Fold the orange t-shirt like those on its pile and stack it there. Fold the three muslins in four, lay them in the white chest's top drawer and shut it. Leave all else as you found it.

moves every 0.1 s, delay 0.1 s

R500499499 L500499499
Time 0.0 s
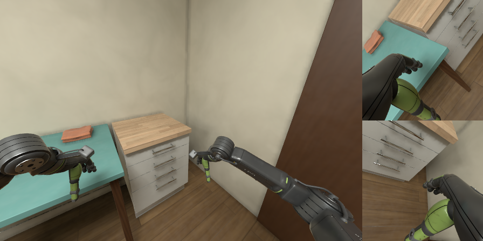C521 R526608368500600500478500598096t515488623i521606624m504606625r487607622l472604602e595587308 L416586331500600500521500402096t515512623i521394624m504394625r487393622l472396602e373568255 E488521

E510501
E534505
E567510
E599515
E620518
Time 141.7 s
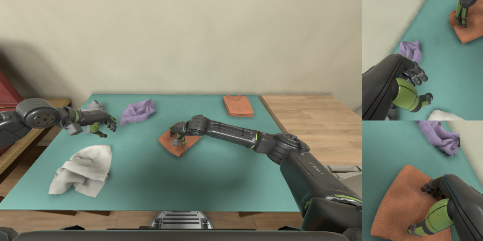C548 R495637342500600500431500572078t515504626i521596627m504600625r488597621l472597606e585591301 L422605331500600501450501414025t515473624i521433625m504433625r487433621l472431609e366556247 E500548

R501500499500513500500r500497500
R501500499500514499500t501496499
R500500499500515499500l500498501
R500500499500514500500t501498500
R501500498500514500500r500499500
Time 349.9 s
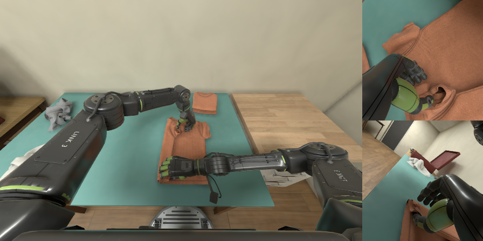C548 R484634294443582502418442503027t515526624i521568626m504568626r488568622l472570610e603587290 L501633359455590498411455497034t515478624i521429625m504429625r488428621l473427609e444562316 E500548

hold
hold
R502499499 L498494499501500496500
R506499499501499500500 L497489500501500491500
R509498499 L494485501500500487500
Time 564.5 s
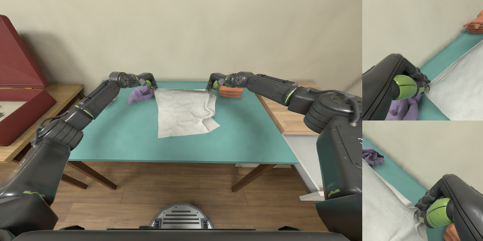C548 R540601408469590530466460585000t514534625i520548625m505549627r488547621l472549609e595554305 L461601408531590531466540415000t516453625i523445627m504454625r487453621l473451609e408577303 E500548

hold
hold
hold
hold
hold
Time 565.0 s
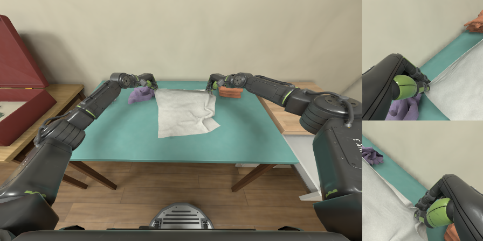C548 R540602409469590530466460585000t514534625i520548625m505549627r488547621l472549609e594556306 L461601409531590531466541415000t516453625i523445627m504454625r487453621l473451609e409577303 E500548

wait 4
R500502501501499500500 L500503501501500500500
R500507503502499500500 L500508504502500499500
R500512506502500501500 L500513507502500499500
R499514509503500501500 L500515508503500499500
R499516509504500501500 L500517509503500499500
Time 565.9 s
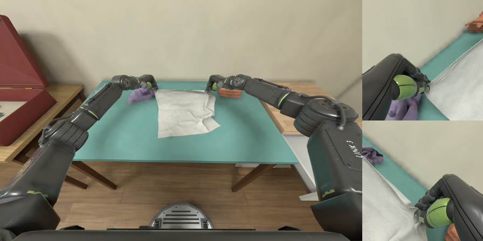C548 R540604411468590531465458584000t514534625i520548625m505549627r488547621l472549609e592561306 L461604411532589533467543416000t516453625i523445627m504454625r487453621l473451609e411579304 E500548

R500515509504500501500 L500516509503501499500
R500515509504500501500 L500515509504501499500
R499515508503500502500 L500516508504500499500
R500512506503500501500 L500512506
R500508503 L501508503501500499500
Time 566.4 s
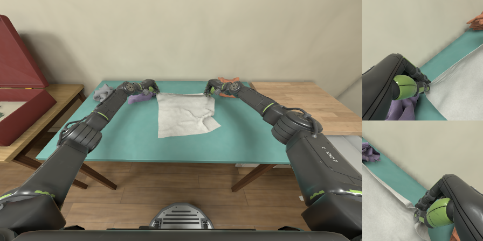C548 R539614417466586537466452581000t514534625i520548625m505549627r488547621l472549609e583573308 L461614417534586538467549419000t516453625i523445627m504454625r487453621l473451609e420583306 E500548

L501502500501500499500
L500500498
R500497498
hold
hold
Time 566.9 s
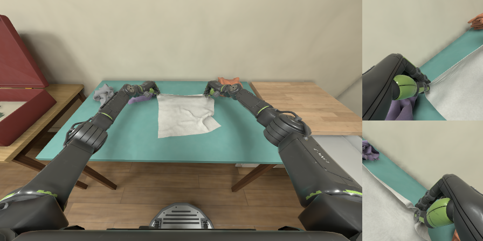C548 R539617419466586539466450580000t514534625i520548625m505549627r488547621l472549609e580576308 L461616419535585539467550420000t516453625i523445627m504454625r487453621l473451609e423584307 E500548

hold
L500498497
R499497497 L500497497
hold
L500498497
hold
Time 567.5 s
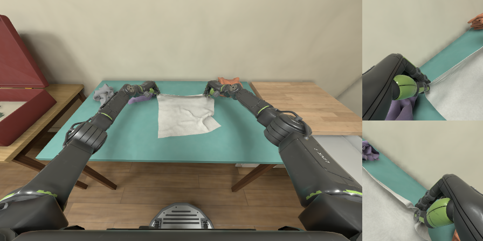C548 R539616419466586539466450580000t514534625i520548625m505549627r488547621l472549609e580576308 L461616419535585539467550420000t516453625i523445627m504454625r487453621l473451609e423584307 E500548

hold
B501500500
B508500500
R500499498500500501500 B519500500
B530499501
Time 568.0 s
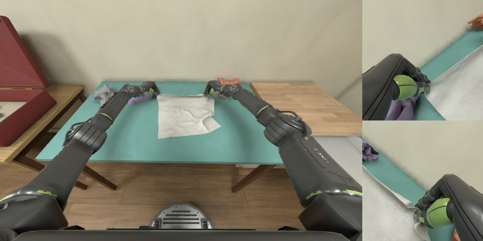C548 R539616419466586539466450580000t514534625i520548625m505549627r488547621l472549609e580576309 L461616419535585539467550420000t516453625i523445627m504454625r487453621l473451609e423584308 E500548

B538499501
B542499501
B542499500
B537499500
R500495495 B528500500
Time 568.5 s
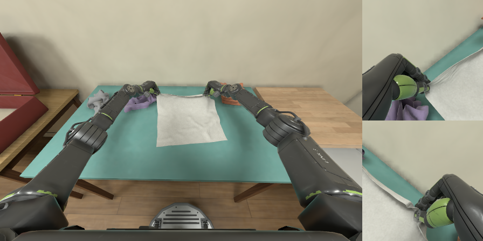C548 R539617419465586538467451580000t514534625i520548625m505549627r488547621l472549609e580576308 L461617419535585539467550420000t516453625i523445627m504454625r487453621l473451609e423584306 E500548

B516500501
hold
hold
hold
hold
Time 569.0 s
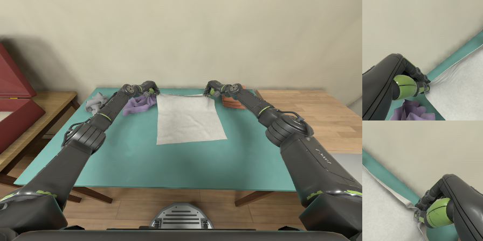C548 R539616418465585539467450580000t514534625i520548625m505549627r488547621l472549609e581576308 L461616418535585539467550420000t516453625i523445627m504454625r487453621l473451609e422584306 E500548

hold
hold
hold
hold
hold
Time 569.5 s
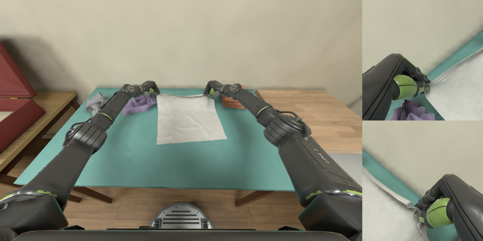C548 R539617418465585538467450580000t514534625i520548625m505549627r488547621l472549609e580576308 L461616419535585539467550420000t516453625i523445627m504454625r487453621l473451609e423584306 E500548

hold
hold
hold
R500494495 L501492494
R500489491501499500500 L501486489501499500500
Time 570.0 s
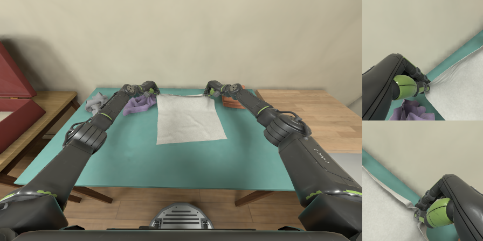C548 R539616418465585538467450580000t514534625i520548625m505549627r488547621l472549609e580576308 L461616418535585539467550420000t516453625i523445627m504454625r487453621l473451609e423584306 E500548

R501485487501498499500 L500482484502499500500
R501484484500497499500 L502480479502499500500
R501485483500497499500 L503480477502498500500
R502486482500497499500 L504482476502498500500
R502488480500496499500 L504484475503499499500
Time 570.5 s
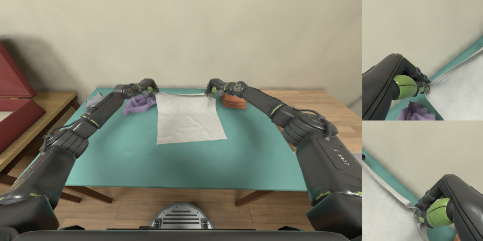C548 R540609412465586538463450578000t514534625i520548625m505549627r488547621l472549609e591571305 L462607409533584543469553421000t516453625i523445627m504454625r487453621l473451609e409585300 E500548

R502488479500495500500 L504485475503498499500
R503490478499495500500 L504487473503498499500
R503491478499495499500 L504489472504498499500
R503494478500495498500e515495489 L504493472504498500500
R502496478500495499500e514496489 L504497472503498500500
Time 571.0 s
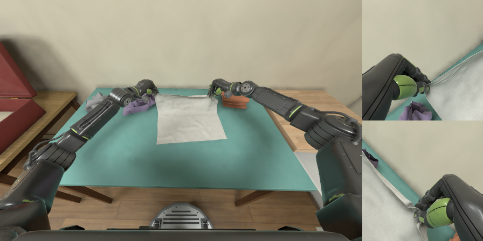C548 R541605400463586534455451575000t514534625i520548625m505549627r488547621l472549609e602567299 L464600395532580550473558423000t516453625i523445627m504454625r487453621l473451609e400590291 E500548

R502498477500495499500e514497488 L503499472503498499500
R502500476500496498500 L503500471503498499500
R502499476500496498500 L503500471503499500500
R502500476500496499500 L503501471503499500500
R503502476500495499500 L503502472503498500500
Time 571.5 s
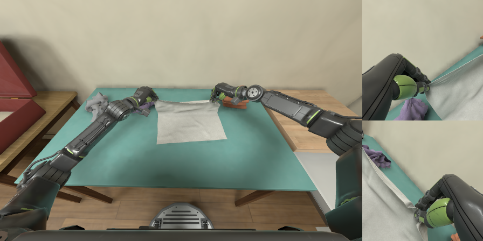C548 R543605388463587532448452571000t514534625i520548625m505549627r488547621l472549609e610565292 L465600380531577556476563426000t516453625i523445627m504454625r487453621l473451609e396599280 E500548

R502503477500495498500 L503504473503498500500
R502505478500495498500 L503507473503498499500e499514478
R502509479500494499500 L503511473503498499500
R501511479500494499500 L503514474503498500500
R501512479500494499500 L503515475503498500500
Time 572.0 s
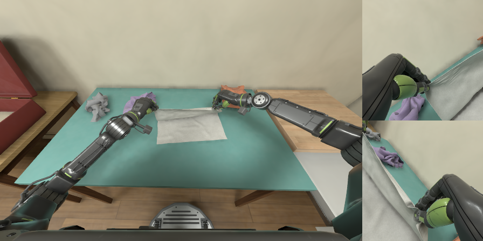C548 R544609376463588528440454565000t514534625i520548625m505549627r488547621l472549609e616567285 L467605366529573562480568429000t516453625i523445627m504454625r487453621l473451609e396608268 E500548

R502512480500495499500 L502515476503498500500
R502513481500495498500 L502516477503498500500
R501513481500495498500 L503517477503499500500
R501514482501495499500 L502519478503499500500
R501515483501496499500 L502520480502499500500
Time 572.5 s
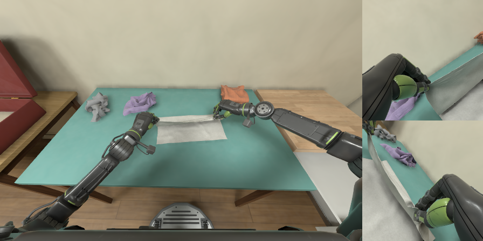C548 R545616366463589525432455559000t514534625i520548625m505549627r488547621l472549609e619571279 L468614354527569567482572432000t516453625i523445627m504454625r487453621l473451609e400617251 E500548

R500517484500496498500e503504493 L502521481502499500500
R500518486501495497500e501506495 L502521482502499500500
R500518488501495497500e501507494 L501521484502500500500
R500514490501497498500e500506496 L501517488
R500509493501498499500e500505497 L500512492
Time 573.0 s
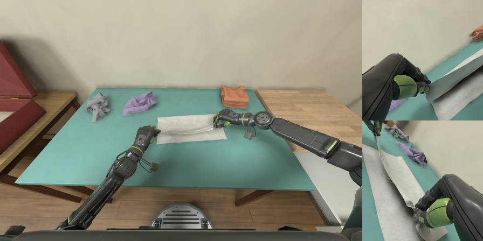C548 R546626359465590524426457552000t514534625i520548625m505549627r488547621l472549609e621575275 L469626345526567569483574435000t516453625i523445627m504454625r487453621l473451609e407623235 E500548

R500505496 L500507496
L499502498
hold
hold
hold
hold
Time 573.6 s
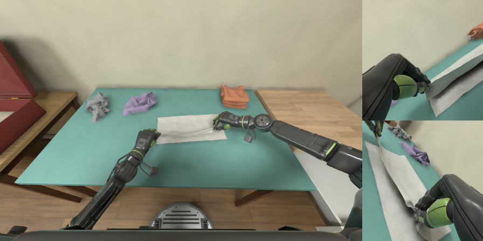C548 R546629357465590524425457551000t514534625i520548625m505549627r488547621l472549609e621576274 L469628343526567569483574435000t516453625i523445627m504454625r487453621l473451609e409624231 E500548

R499499500 L500499500
R499500501 L499499501
hold
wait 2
R499500497500499499500 L500501498
R500503495499499498500 L500504496501499500500
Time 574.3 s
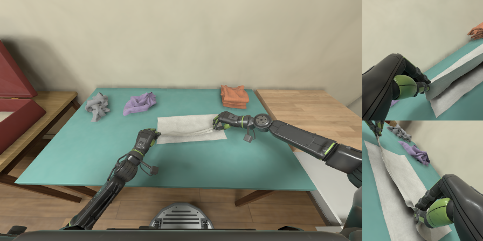C548 R546629358465591524425458551000t514534625i520548625m505549627r488547621l472549609e620577275 L469628344526567569483574435000t516453625i523445627m504454625r487453621l473451609e409624232 E500548

R500505494499499498500 L499507494
R500507493499498498500 L500508493500499500500
R501508493498497497500 L500509493500499500500
R501508493498497497500 L500509494
R500507493499498497500 L500510494500499501500
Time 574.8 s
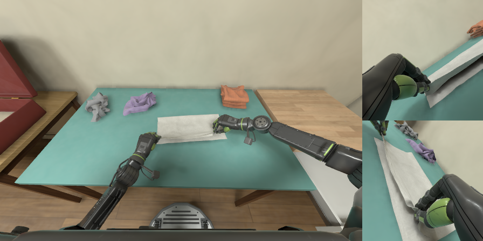C548 R547633355468593520421462549000t514534625i520548625m505549627r488547621l472549609e620577274 L469633341525567570484574435000t516453625i523445627m504454625r487453621l473451609e413625226 E500548

R500507493499498498500 L500508494
R500505494499498498500 L500506495500499501500
R500504496 L500504497
R500501498500499499500
hold
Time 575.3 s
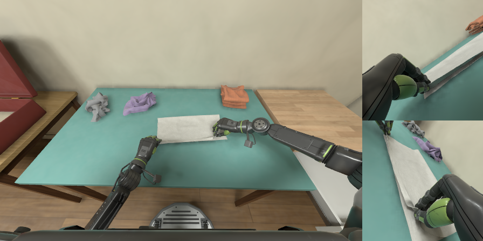C548 R547637352471594517419466547000t515534625i520548625m505549627r488547621l472549609e620577274 L469637339523567571484574435000t516453625i523445627m504454625r487453621l473451609e418626222 E500548

L499500499
hold
Rt502521493i500490496m500493496
R499499499499500500500t502512496i501498499m499501498r499507501l498506501 Lt500490496i498507497m500498499r500495501l499496500
R500499499499500499500t501496499i501513502m499514500r499520502l498518502 L500498499t499506499i499495499m500490499r500489501l498488501
R501499499499500498500t500485499i500524501m500523499r498529502l499525501 Lt498521501i498494498m500485501r500485501l499480501
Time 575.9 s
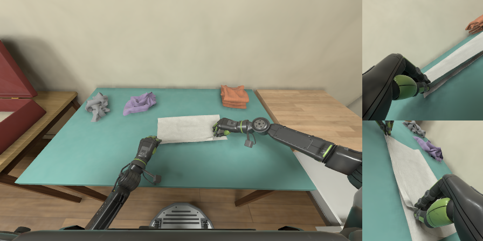C548 R547637352471594517418467547000t515535625i521548625m504551626r487550622l471552610e620577274 L469637339523567571484574435000t516453625i522444627m504453625r487451622l472449609e418626222 E500548

R501498498499500498500t500481500i500527500r500521500 L499498499t499517499i499490498m500482501r501490500l500486500
R501498498499500498500t500485500i500519499m501513499r501510498l500512498 Lt499517500m500486501r500492499
R501499499499500498500t500494500i500510498m500507500r502504498l502506498 L499499499499500500500t500508499i500495500m500494500r500494499l501498499
R501499499498500498500t500498500l502504499 L499499499t500507501
R501499498498500498500t500498500r500502500 L499499499t500506501
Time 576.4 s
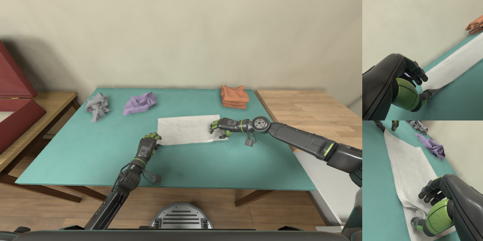C548 R548637351474596514417471548041t515519624i521575625m504574625r488575622l472576609e620575275 L469636339523567570484574434020t515469623i521434625m504433625r487435621l472432610e417626222 E500548

R501499498499500497500 L499498499499500500500t499506501
R501499499499500497500t500499500 Lt499506501
R501499499499500498500i500499500 Lt499506501
R501499498499500498500t500501500 L499499499
R501498498499500498500t500501500 L499499499499500501500
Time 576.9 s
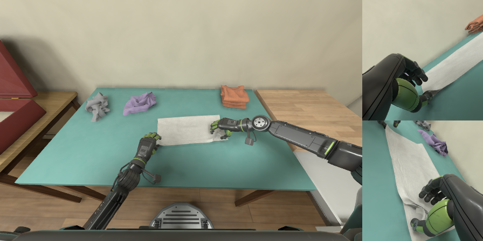C548 R549637350479597512416475549044t515517624i521576625m504576625r487576622l473578609e621574276 L469636338523568569484573434023t515472624i521434625m504434625r487434621l472432609e416626223 E500548

R501498499498500498500 L499499499t499505501
R500499499
R499499499500500499500 L500499500
R500499499500500499500 Lt499504501
hold
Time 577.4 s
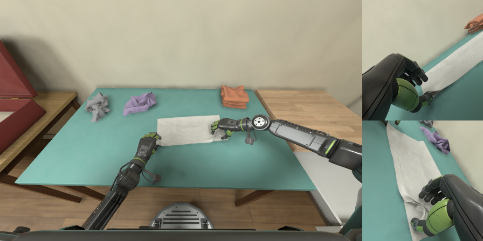C548 R550637350481598510415479549043t515518624i521575625m504576625r487576622l473578609e621573276 L469635338522569569483572433024t515473624i521434625m504434625r487434621l472432609e415625223 E500548

Lt500503501
hold
L499500499t500502501
R501498499500500499500 L499499495
R503498497499500498500e502493500 L499499491499500500500
R505496496499500498500 L498498488497500500500
R506494496499500498500 L497497487496500500500t500502500e484492499
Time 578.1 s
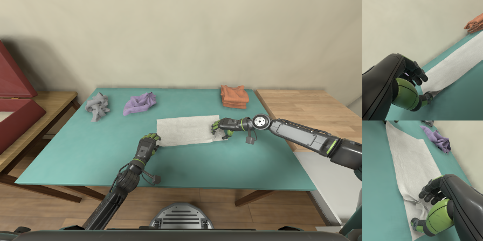C548 R551636349483598509415481549043t515518624i521575625m504576625r487576622l473578609e621571276 L469635336522570568483572432024t515473625i521434625m504434625r487434621l472432609e414625222 E500548

R507493495 L496493489494503502500t500501500e470487510
R508491496 L495490492492506503500t500499500
R507489496 L494487494490510504500t500498499
R507488496 L493485496488512505500t500498499
R508488496 L492486498489512505500
